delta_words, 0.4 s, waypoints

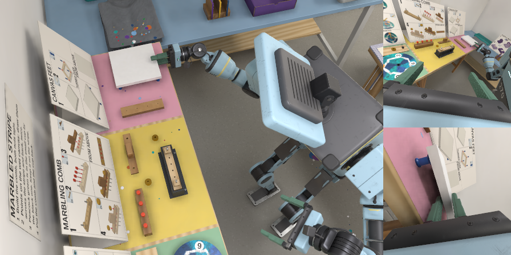R -169 1286 1105, -96 0 -28, 0 -100 0, 24. L 246 1064 325, -73 41 55, 55 -13 82, 110. Base. Camera 1321, 0 86 51, 100 0 0

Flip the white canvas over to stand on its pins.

R right 63 up 1 away 17 tipaway 0 open 9 L right 0 B500500500
